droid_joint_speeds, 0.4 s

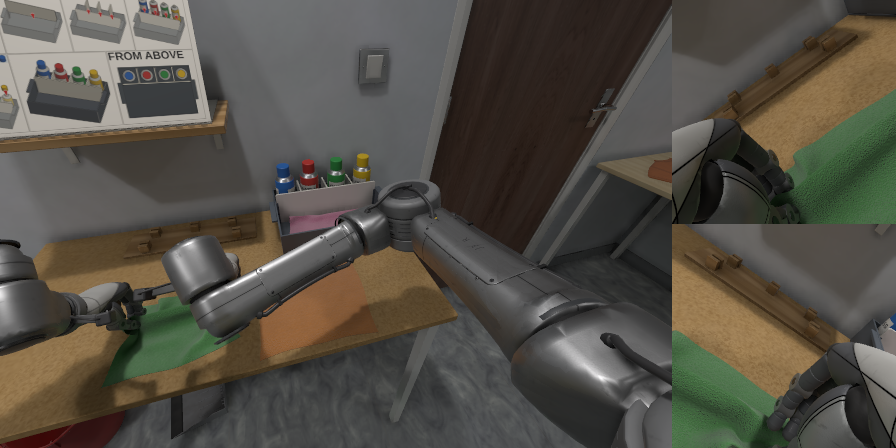R joints 79 20 -83 115 41 -96 112, 548 118 59, 0 4 -100, 100 -2 0, 13, tips 16 36 134, 25 65 136, 6 65 136, -11 66 131. L joints 80 83 -94 120 -130 46 -105, 551 303 31, 2 -5 -100, -100 2 -2, 0, tips 19 -50 131, 25 -63 135, 8 -57 135, -11 -55 132. Torso joints 605. Base. Head -15 38. Camera 138 -20 546, 76 -21 -62, -26 -97 0

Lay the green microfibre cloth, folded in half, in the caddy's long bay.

[0.00, 0.00, 0.00, -0.01, 0.00, 0.01, -0.01, 0.80, -0.001, -0.006, -0.001, 0.000, 0.008, -0.001, 0.000, 0.005, -0.001, 0.000, 0.005, 0.000, 0.00, 0.00, 0.01, 0.01, -0.02, 0.02, 0.02, 1.00, 0.000, 0.000, 0.000, 0.000, 0.000, 0.000, 0.000, 0.000, 0.000, 0.000, 0.000, 0.000, 0.000, 0.000, 0.000, 0.000, 0.00, 0.00]
